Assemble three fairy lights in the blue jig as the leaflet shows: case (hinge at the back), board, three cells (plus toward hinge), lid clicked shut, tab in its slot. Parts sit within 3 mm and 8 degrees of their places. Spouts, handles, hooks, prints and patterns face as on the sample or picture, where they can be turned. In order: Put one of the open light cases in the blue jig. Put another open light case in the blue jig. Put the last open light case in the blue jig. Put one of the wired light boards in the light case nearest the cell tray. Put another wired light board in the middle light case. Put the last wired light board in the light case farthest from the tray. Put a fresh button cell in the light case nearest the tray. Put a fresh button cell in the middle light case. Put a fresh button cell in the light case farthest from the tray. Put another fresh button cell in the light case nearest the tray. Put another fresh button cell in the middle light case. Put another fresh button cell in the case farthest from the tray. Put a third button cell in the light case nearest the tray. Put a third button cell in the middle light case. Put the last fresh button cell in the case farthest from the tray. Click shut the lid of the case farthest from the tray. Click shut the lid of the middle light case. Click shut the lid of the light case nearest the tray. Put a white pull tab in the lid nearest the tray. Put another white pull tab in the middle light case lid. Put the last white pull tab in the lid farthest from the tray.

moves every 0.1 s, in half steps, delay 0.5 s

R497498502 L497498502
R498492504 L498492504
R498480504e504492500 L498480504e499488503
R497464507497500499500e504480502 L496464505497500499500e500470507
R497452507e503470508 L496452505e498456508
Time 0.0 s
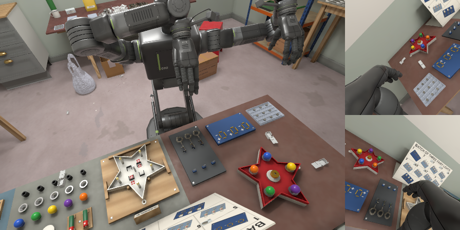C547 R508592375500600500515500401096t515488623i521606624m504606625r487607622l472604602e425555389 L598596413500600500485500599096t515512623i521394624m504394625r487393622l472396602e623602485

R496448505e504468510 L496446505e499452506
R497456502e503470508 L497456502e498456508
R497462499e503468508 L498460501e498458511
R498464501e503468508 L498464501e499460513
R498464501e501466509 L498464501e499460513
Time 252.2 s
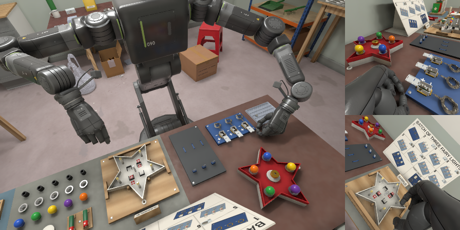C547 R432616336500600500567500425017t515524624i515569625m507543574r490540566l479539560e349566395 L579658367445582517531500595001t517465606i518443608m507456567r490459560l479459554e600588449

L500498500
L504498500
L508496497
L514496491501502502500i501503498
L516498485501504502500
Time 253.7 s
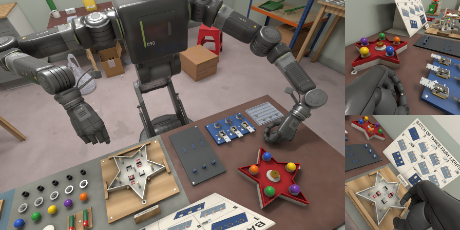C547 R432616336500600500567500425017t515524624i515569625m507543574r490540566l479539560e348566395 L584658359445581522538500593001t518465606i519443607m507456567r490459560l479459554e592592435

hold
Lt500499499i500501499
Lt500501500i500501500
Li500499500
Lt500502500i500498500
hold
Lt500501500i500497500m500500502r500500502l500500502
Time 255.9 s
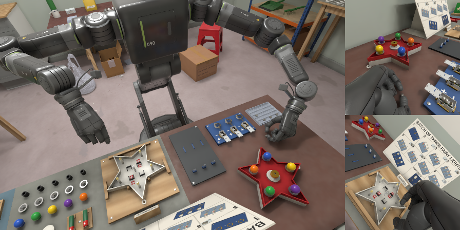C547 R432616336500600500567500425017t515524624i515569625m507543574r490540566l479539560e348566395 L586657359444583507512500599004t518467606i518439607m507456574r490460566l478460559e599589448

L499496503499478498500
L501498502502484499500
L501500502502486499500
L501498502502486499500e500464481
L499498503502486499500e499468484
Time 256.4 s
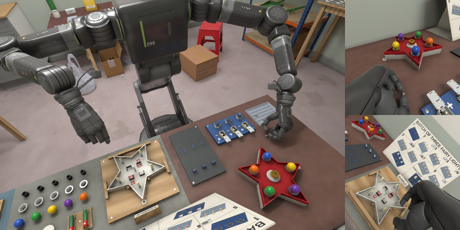C547 R432616336500600500567500425017t515524624i515569625m507543574r490540566l479539560e348566395 L586656359450586488476499597004t518467606i518439607m507456574r490460566l479460560e604581458

L497496502500488500500
L497498502500486500500e503518519
L502498503501482497500
L504498502501480497500
L502496503501480497500
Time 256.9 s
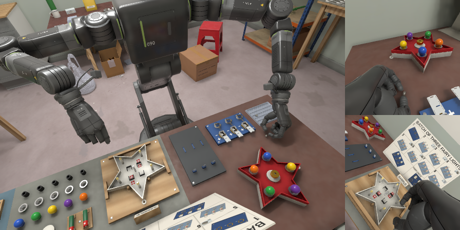C547 R432616336500600500567500425017t515524624i515569625m507543574r490540566l479539560e348565395 L586656360454586480461500592004t518467606i518439607m507456574r490460566l479460560e605572456

L501496502502474496500
L501498502502466496500e496524509
L500498504502460496500
L499496503502460496500
L499496503503462498500
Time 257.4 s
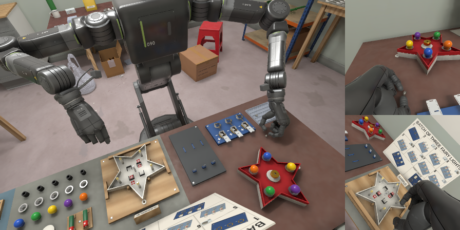C547 R432616336500600500567500425017t515524624i515569625m507543574r490540566l479539560e349566395 L586656360459587474446500584004t518467606i518439607m507456574r490460566l479460560e605576461

L499496503503462498500
L499498503503464498500
L499498503503472498500
L498498501503480498500
L501498502502488499500
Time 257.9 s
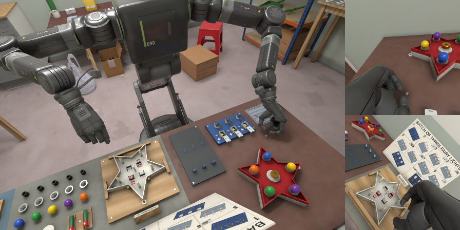C547 R432616336500600500567500425017t515524624i515569625m507543574r490540566l479539560e348565395 L587655361470589465424500565004t518467606i518439607m507456574r490460566l479460560e604583463

L500500500500494500500
hold
hold
hold
L501498502
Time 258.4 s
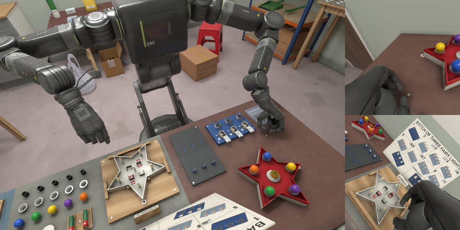C547 R432616336500600500567500425017t515524624i515569625m507543574r490540566l479539560e349565395 L587655361482590461409500541004t518467606i518439607m507456574r490460566l479460560e603587459

Lt500497500i500502500
L500500496t500498499i500502499m500500499r500500499l500500499
L496504490t500498500i500502500m499500500r500499500l500501500
L494506487r500500499e496498479
L494508487t500499500i500501500m500500498r500500497l501500498e496500479
L496508490t500501500m500500501r500500501l501500500e495504484
L499508498t500499499i500502499m500500499r500500499l500500499e496506493
L500504500500500500500t500501500i500499500m500500502r500500502l500500502e497504495
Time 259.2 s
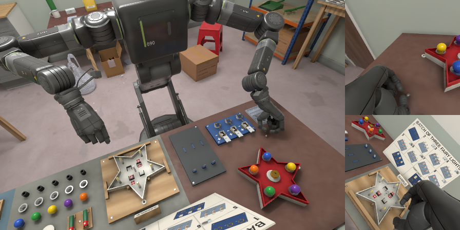C547 R432616336500600500567500425017t515524624i515569625m507543574r490540566l479539560e348565395 L587655360484590461408500539002t518465606i518441607m507456573r490460566l479460559e602587458

L500504500t500498500i500502500m500500499r500500499l500499500e499504498
Lt500500501i500500501m500500501r500500501l500500501e499504498
Li500500501m500500501
hold
L501498502
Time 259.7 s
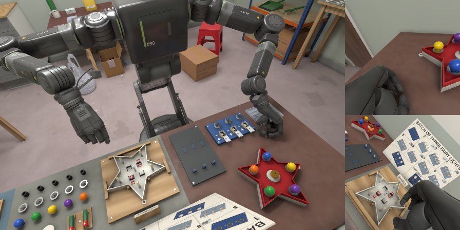C547 R432616336500600500567500425017t515524624i515569625m507543574r490540566l479539560e348565395 L586658358484591461408500539000t518465606i518442607m506457573r490460565l479461559e601588454

Lt499498500i500504500
Lt500496500i501505500
Li501505500
Lt500497500i500505499
Lt500501499i500501499
Lt500499498i500503498m500500498r500500498l501500498
L501494502m500500497r500500497
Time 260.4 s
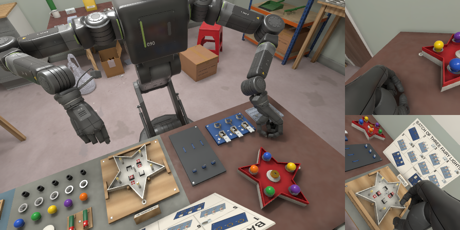C547 R432616336500600500567500425017t515524624i515569625m507543574r490540566l479539560e348566395 L586658358484591461408500539000t518464606i518442608m506457574r490460566l478461560e601588454

L500486500t500497499m500500497l501500497
L498476501m500500497r500500497
L497466502500502500500m500500497r500499498l500499498
L490462504500506500500r500499498
L477470508498516497500l500499499
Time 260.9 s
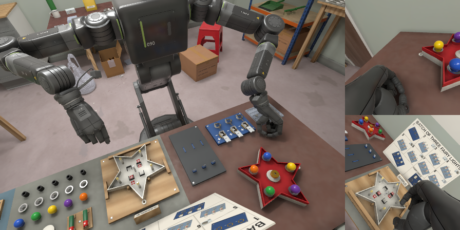C547 R432616336500600500567500425017t515524624i515569625m507543574r490540566l479539560e348566395 L586658358484591461408500539000t517463606i519446608m506457573r490460565l479461559e601588454

L461480513497524495500
L451490517496530493500
L448494519494534494500
L443498519494538494500
L443496519494538494500e504490514
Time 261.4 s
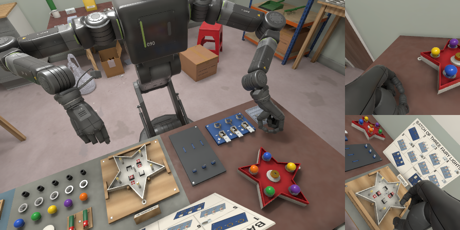C547 R432616336500600500567500425017t515524624i515569625m507543574r490540566l479539560e348566395 L585652358483591461409500540000t517463607i519446608m506457569r490459561l479460556e602586456

L444496516492536495500
L446496515493536497500
L451500517493532497500
L459500514493526497500
L471504511496518500500
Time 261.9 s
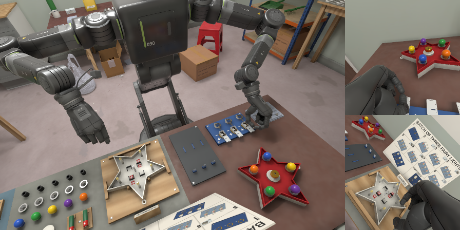C547 R432616336500600500567500425017t515524624i515569625m507543574r490540566l479539560e348566395 L571649363477590463426508567000t517463607i519446608m506457569r490459561l479460555e604585461

L487506506498510501500
L497502502
hold
hold
hold
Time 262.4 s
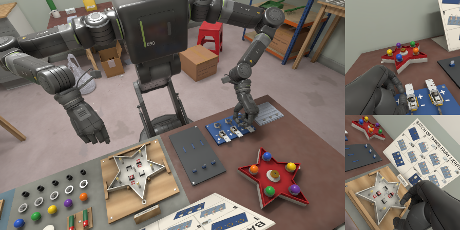C547 R432616336500600500567500425017t515524624i515569625m507543574r490540566l479539560e348566395 L557649367470589466448515584000t517463607i519446608m506457569r490459561l479460555e604584464

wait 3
L502500499
hold
hold
L500500500
L494502499
L490502499
L486506500
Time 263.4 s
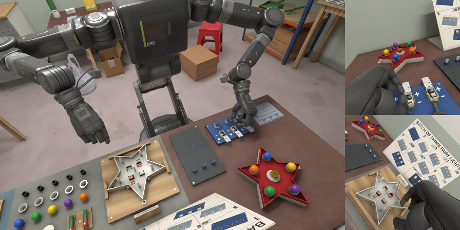C547 R432616336500600500567500425017t515524624i515569625m507543574r490540566l479539560e348566395 L557649367469589466450515585000t517463607i519446608m506457569r490459561l479460555e604585464

L485510498
L489512498
L496510500
L498508501
L500506500
L502504499
